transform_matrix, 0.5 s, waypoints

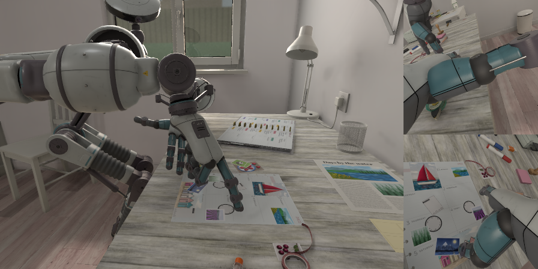R 334 -732 802, -15 25 -96, 41 -87 -28, 65, tips 27 28 151, 38 178 118, 7 50 80. L 286 -524 767, -22 -10 -97, 3 99 -11, 119, tips 154 -1 38, 36 -168 126, 6 -176 135. Camera 256 -1217 1091, 17 93 -32, 98 -19 -1
right matrix: 0.900 0.411 -0.146 0.334 0.436 -0.866 0.245 -0.732 -0.026 -0.285 -0.958 0.802; gripper: 0.065; thumb: 0.027 0.028 0.151; index: 0.038 0.178 0.118; middle: 0.007 0.050 0.080
left matrix: -0.974 0.028 -0.225 0.286 0.051 0.994 -0.097 -0.524 0.221 -0.106 -0.970 0.767; gripper: 0.119; thumb: 0.154 -0.001 0.038; index: 0.036 -0.168 0.126; middle: 0.006 -0.176 0.135

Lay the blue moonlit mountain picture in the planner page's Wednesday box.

right matrix: 0.669 0.696 -0.260 0.269 0.743 -0.637 0.205 -0.715 -0.023 -0.331 -0.943 0.808; index: 0.038 0.177 0.118
left matrix: -0.980 0.032 -0.194 0.287 0.055 0.992 -0.115 -0.525 0.189 -0.124 -0.974 0.764; index: 0.036 -0.169 0.126; middle: 0.006 -0.174 0.136
